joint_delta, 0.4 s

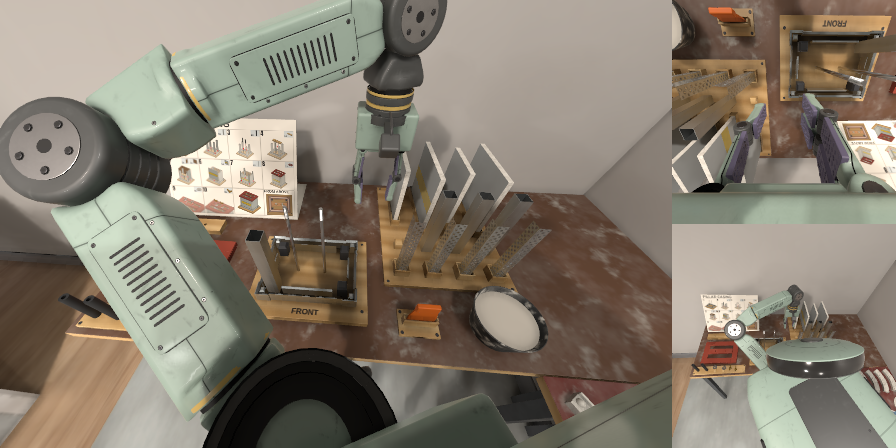R joints -34 118 61 111 53 104 113, 537 -195 259, 0 1 -100, 37 93 1, 46. Torso joints 612. Base. Head -17 47. Camera 232 -24 529, 65 -20 -73, -30 -95 0

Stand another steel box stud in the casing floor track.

R719484582390572497424500 T499 B500500500
